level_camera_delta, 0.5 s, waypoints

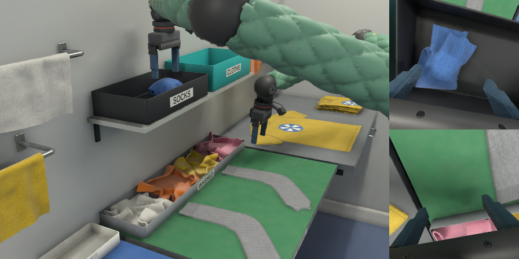R 248 581 1498, -8 100 4, -48 0 -88, 90. L -93 257 1231, 0 100 0, -48 0 -87, 104. Base. Camera 684, 0 34 94, 100 1 0

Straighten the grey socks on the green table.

R500500500500500500500 L551456483504503506500
